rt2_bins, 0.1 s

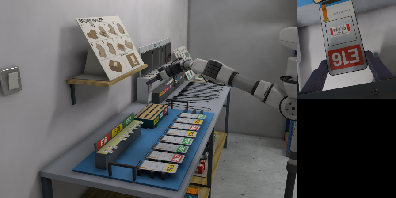R 769 -647 212, 80 -35 -49, 40 92 0, 71. Camera 894 1137 632, -6 -96 -28, -100 6 -1

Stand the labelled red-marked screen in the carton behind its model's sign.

0 128 127 125 130 132 128 97
